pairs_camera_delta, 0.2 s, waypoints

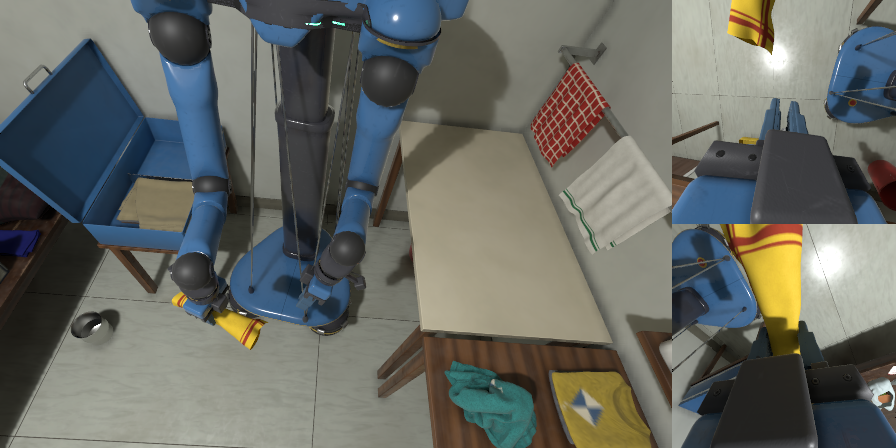R -303 221 838, -10 57 81, -39 73 -56, 38. L -80 195 844, -47 64 61, 16 -61 77, 14. Base. Camera 1215, 10 -58 -81

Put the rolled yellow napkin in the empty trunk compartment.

R: position x=+0 y=+0 z=+0 rotation rx=-0.6 ry=-0.2 rz=+0.0 grip=-4 | L: position x=+1 y=+0 z=+1 | base forward=-2 left=-2 turn_left=-2.1
